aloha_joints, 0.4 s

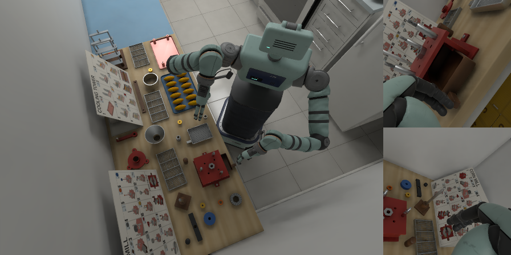R joints 106 67 -32 101 141 -150 113, 518 -218 357, 0 0 -100, 100 0 0, 81, tips 13 -10 103, 18 89 104, 3 90 105. L joints 67 39 -40 109 71 -89 41, 568 39 43, 21 5 -98, -65 76 -10, 40, tips 13 -13 105, 18 -65 105, 3 -65 105. Torso joints 147. Base. Camera 875 -104 1047, -35 -17 -92, -37 93 -3
[1.165, 0.675, -0.701, 1.902, 1.243, -1.559, 0.718, 0.50, 0.013, -0.013, 0.105, 0.018, -0.065, 0.105, 0.003, -0.065, 0.105, 1.849, 1.166, -0.560, 1.755, 2.459, -2.620, 1.977, 1.00, 0.013, -0.010, 0.103, 0.018, 0.089, 0.104, 0.003, 0.090, 0.105, 0.147, 0.000, 0.000, 0.000]

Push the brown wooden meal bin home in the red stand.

[1.047, 0.665, -0.665, 1.923, 1.102, -1.385, 0.616, 0.51, 0.013, -0.012, 0.104, 0.018, -0.065, 0.105, 0.003, -0.065, 0.105, 1.847, 1.165, -0.559, 1.755, 2.457, -2.620, 1.976, 1.00, 0.013, -0.010, 0.103, 0.018, 0.089, 0.104, 0.003, 0.090, 0.105, 0.148, 0.000, 0.000, 0.000]
